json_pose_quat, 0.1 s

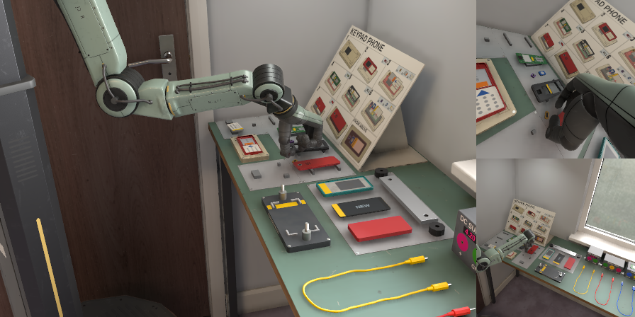R 512 -282 25, 0 1 -100, 100 3 0, 8, tips 22 37 128, 24 75 130, 8 52 89, -13 48 79. Camera -404 -1189 667, 55 70 -45, 77 -64 -4
{"arm": {"position": [0.512, -0.282, 0.025], "rotation": [0.003, -0.695, -0.719, -0.001], "gripper": 0.008, "thumb": [0.022, 0.037, 0.128], "index": [0.024, 0.075, 0.130], "middle": [0.008, 0.052, 0.089], "ring": [-0.013, 0.048, 0.079]}}

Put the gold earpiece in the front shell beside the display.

{"arm": {"position": [0.512, -0.287, 0.021], "rotation": [-0.001, -0.689, -0.725, 0.000], "index": [0.024, 0.076, 0.130], "ring": [-0.013, 0.048, 0.080]}}
